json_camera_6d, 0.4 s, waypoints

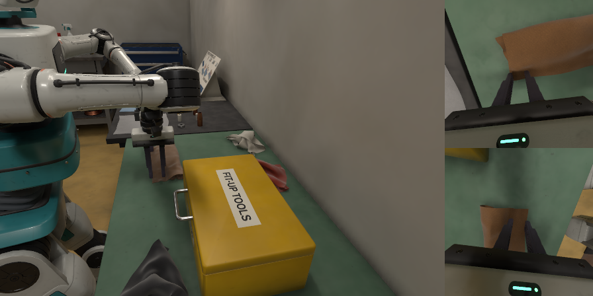R -227 88 894, -3 89 46, -97 8 -23, 30. L -300 -6 1070, -3 88 47, 24 46 -85, 30. Base. Camera 511, 3 -89 -46
{"right": {"position": [-0.227, 0.088, 0.894], "rotation": [0.239, 0.454, -0.858, -0.971, 0.085, -0.226], "gripper": 0.030}, "left": {"position": [-0.300, -0.006, 1.070], "rotation": [0.970, -0.087, 0.225, 0.240, 0.460, -0.855], "gripper": 0.030}, "base": [0.000, 0.000, 0.000]}

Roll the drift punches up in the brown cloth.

{"right": {"position": [-0.227, 0.090, 0.895], "rotation": [0.238, 0.455, -0.858, -0.971, 0.084, -0.225], "gripper": 0.028}, "left": {"position": [-0.300, -0.004, 1.070], "rotation": [0.971, -0.089, 0.223, 0.239, 0.459, -0.856], "gripper": 0.027}, "base": [0.000, 0.000, 0.000]}
